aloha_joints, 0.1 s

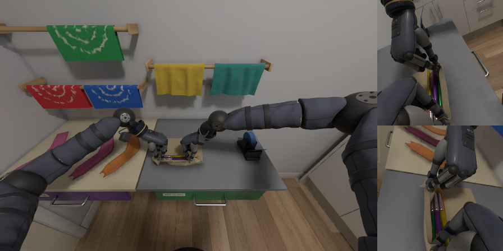R joints 106 29 -116 104 -75 36 -169, 474 -3 862, -21 1 -98, 50 86 -10, 0, tips 15 39 125, 17 51 125, 6 45 63, -10 43 56, -22 42 51. L joints 60 44 -57 100 98 -78 -26, 473 122 863, -21 -2 -98, -19 98 2, 0, tips 14 -39 125, 16 -52 126, 7 -45 63, -10 -43 56, -22 -41 51. Torso joints 594. Base. Head 0 39. Camera 136 0 1316, 78 0 -63, 0 -100 0
[1.055, 0.768, -0.989, 1.750, 1.718, -1.369, -0.460, 0.00, 0.014, -0.039, 0.125, 0.016, -0.052, 0.126, 0.007, -0.045, 0.063, -0.010, -0.043, 0.056, -0.022, -0.041, 0.051, 1.848, 0.507, -2.029, 1.816, -1.302, 0.637, -2.955, 0.00, 0.015, 0.039, 0.125, 0.017, 0.051, 0.125, 0.006, 0.045, 0.063, -0.010, 0.043, 0.056, -0.022, 0.042, 0.051, 0.594, 0.000, 0.000, 0.000, -0.001, 0.681]

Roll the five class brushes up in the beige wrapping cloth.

[1.059, 0.777, -0.993, 1.761, 1.684, -1.350, -0.366, 0.00, 0.017, -0.059, 0.117, 0.019, -0.034, 0.118, 0.007, -0.045, 0.063, -0.010, -0.043, 0.056, -0.021, -0.041, 0.051, 1.848, 0.505, -2.031, 1.803, -1.296, 0.641, -2.928, 0.00, 0.017, 0.060, 0.117, 0.021, 0.030, 0.116, 0.006, 0.045, 0.063, -0.010, 0.043, 0.055, -0.021, 0.042, 0.051, 0.594, 0.000, 0.000, 0.000, -0.002, 0.681]
